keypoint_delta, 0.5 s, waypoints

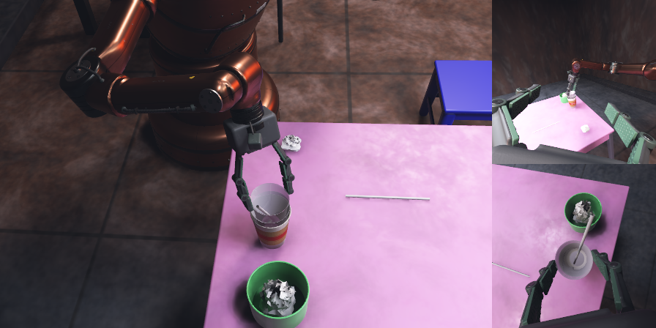R -22 875 657, 16 93 -33, -91 0 -42, 81. L 200 644 1177, -47 7 -88, -80 39 46, 138. Camera 1543, -6 76 64, 100 8 0

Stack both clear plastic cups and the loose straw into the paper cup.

R500499500515500508485499491 L500500500
